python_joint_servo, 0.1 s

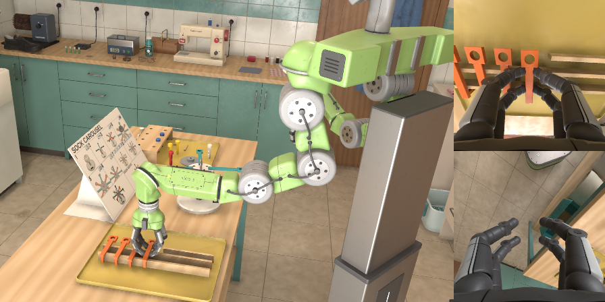R joints 16 -28 87 54 60 -147 -31, 448 -299 1053, 0 0 -100, 26 97 0, 34, tips 18 -25 146, 18 25 146, -18 25 146, -18 -24 147. L joints 43 -21 71 42 37 -112 36, 375 469 910, 0 0 -100, -74 -67 0, 7, tips 18 11 146, 18 -12 146, -18 -11 146, -18 12 146. Torso joints 840. Base. Camera -637 1083 1809, 67 -60 -43, -64 -76 7
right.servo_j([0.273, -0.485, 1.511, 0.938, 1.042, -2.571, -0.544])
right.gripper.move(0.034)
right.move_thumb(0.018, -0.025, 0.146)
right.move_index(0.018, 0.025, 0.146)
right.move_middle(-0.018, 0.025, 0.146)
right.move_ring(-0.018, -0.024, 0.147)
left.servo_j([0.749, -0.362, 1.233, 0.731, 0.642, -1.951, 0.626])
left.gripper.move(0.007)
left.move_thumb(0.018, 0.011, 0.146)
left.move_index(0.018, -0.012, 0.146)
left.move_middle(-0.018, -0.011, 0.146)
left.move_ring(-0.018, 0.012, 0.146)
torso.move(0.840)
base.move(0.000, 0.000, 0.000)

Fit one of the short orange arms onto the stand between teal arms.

right.move_ring(-0.018, -0.025, 0.147)
left.servo_j([0.748, -0.393, 1.317, 0.736, 0.687, -2.036, 0.673])
left.gripper.move(0.000)
left.move_thumb(0.018, -0.018, 0.128)
left.move_index(0.018, 0.028, 0.118)
left.move_middle(-0.018, 0.031, 0.116)
left.move_ring(-0.018, -0.028, 0.118)
